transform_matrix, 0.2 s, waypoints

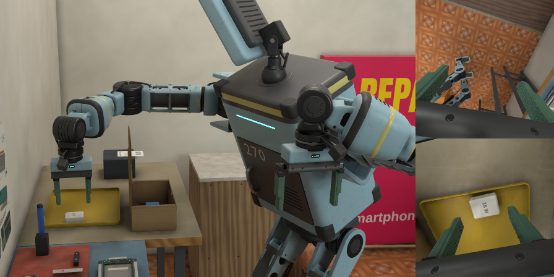R 593 -267 74, -1 1 -100, 93 -38 -1, 72. L 334 400 253, -1 0 -100, 94 -35 -1, 110. Base. Camera 1110 1173 693, -54 -80 -28, -83 56 2
right matrix: 0.378 0.926 -0.007 0.593 0.926 -0.378 0.007 -0.267 0.004 -0.009 -1.000 0.074; gripper: 0.072
left matrix: 0.351 0.936 -0.007 0.334 0.936 -0.351 -0.004 0.400 -0.006 -0.005 -1.000 0.253; gripper: 0.110
base: 0.000 0.000 0.000

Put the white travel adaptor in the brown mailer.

right matrix: 0.378 0.926 0.000 0.593 0.926 -0.378 0.005 -0.267 0.005 -0.002 -1.000 0.063
left matrix: 0.361 0.932 -0.007 0.334 0.932 -0.361 -0.001 0.400 -0.003 -0.006 -1.000 0.252
